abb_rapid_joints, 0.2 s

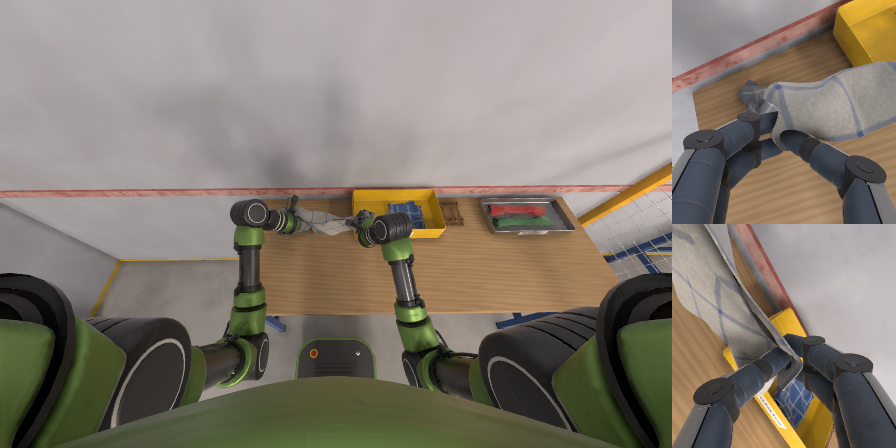R joints -14 -5 125 16 -99 31, 537 -90 312, 81 11 -57, 56 -40 72, 0, tips 0 -5 146, 12 6 148, -12 6 147. L joints 0 0 122 40 -102 63, 541 141 313, 63 -8 -77, -40 -88 -23, 0, tips 0 5 141, 12 -8 144, -12 -6 144. Torso joints 837. Base. Head 0 58. Camera 102 0 978, 53 0 -85, 0 -100 0
T_ROB_R: MoveAbsJ [-14.0,-4.7,124.8,15.7,-99.2,31.1], vmax, fine, tool0;
T_ROB_R: g_MoveTo 0.0;
T_ROB_R: Set_thumb [0.0,-4.6,146.0];
T_ROB_R: Set_index [11.5,5.9,147.6];
T_ROB_R: Set_middle [-11.5,5.6,147.1];
T_ROB_L: MoveAbsJ [0.2,-0.3,122.2,40.2,-101.7,63.2], vmax, fine, tool0;
T_ROB_L: g_MoveTo 0.0;
T_ROB_L: Set_thumb [0.0,5.3,141.1];
T_ROB_L: Set_index [11.5,-7.6,143.8];
T_ROB_L: Set_middle [-11.5,-6.0,144.1];
Set_torso [836.7];
Set_base [0.0,0.0,0.0];
Set_head [0.0,58.1];

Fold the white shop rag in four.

T_ROB_R: MoveAbsJ [-13.7,-0.2,119.1,14.0,-99.0,29.8], vmax, fine, tool0;
T_ROB_R: Set_thumb [0.0,26.7,123.8];
T_ROB_R: Set_index [11.5,-20.3,132.7];
T_ROB_R: Set_middle [-11.5,-19.9,132.5];
T_ROB_L: MoveAbsJ [0.3,3.8,116.3,40.4,-100.7,62.9], vmax, fine, tool0;
T_ROB_L: Set_thumb [0.0,-14.2,129.3];
T_ROB_L: Set_index [11.5,10.3,134.8];
T_ROB_L: Set_middle [-11.5,10.6,135.8];
Set_base [-0.1,0.1,0.0];
